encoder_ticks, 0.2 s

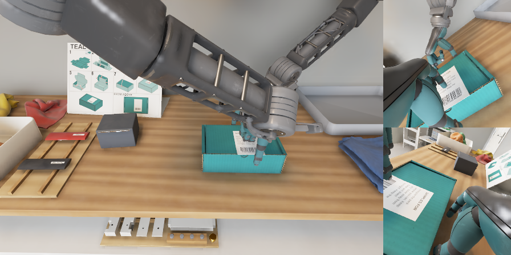R joints -13 52 -78 107 -25 -12 46, 9 -95 52, -19 16 -97, 46 89 5, 40, tips 15 9 124, 15 84 125, 6 44 74, -10 40 66. L joints -54 22 -66 89 75 52 -80, -139 -8 102, 11 -5 -99, -89 45 -12, 48, tips 15 -4 125, 15 -90 126, 6 -44 75, -10 -40 66. Torso joints 590. Base. Camera -486 324 471, 76 -33 -55, -41 -91 -1
1899,2645,1155,3260,1763,1913,2569,40,15,9,124,15,84,125,6,44,74,-10,40,66,1432,2300,1300,3059,2903,2635,1140,48,15,-4,125,15,-90,126,6,-44,75,-10,-40,66,590,0,0,2048

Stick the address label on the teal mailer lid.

1887,2638,1163,3254,1753,1912,2569,40,15,10,124,15,84,125,6,44,74,-10,40,66,1434,2295,1307,3090,2967,2618,1072,54,15,1,125,15,-93,126,6,-44,75,-10,-40,65,591,0,0,2048
